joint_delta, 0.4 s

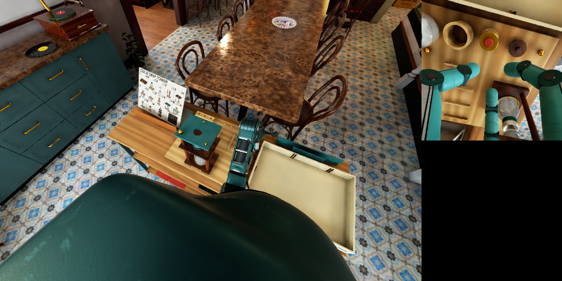R joints -21 19 98 -18 -78 -157, 529 132 239, 5 0 -100, -99 9 -5, 38, tips 0 -27 152, 24 14 152, -23 14 152. Torso joints 834. Base. Head 38 59. Camera 84 42 934, 41 32 -85, 62 -79 0

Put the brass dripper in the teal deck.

R517492305500716527501i500500500m500500500 B500500500
